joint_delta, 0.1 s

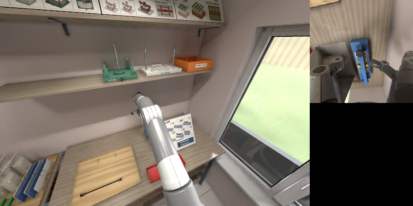R joints -6 56 -6 55 -29 83 -13, 785 0 193, 1 -16 -99, 100 -10 2, 64, tips 0 -54 176, 30 121 160, 0 33 162, -30 121 160. Torso joints 794. Base. Camera 26 131 885, 81 -25 -53, -29 -96 0

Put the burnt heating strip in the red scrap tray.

R481485503528521498556481t500511491i500504497m500489498r500504496 B500500500
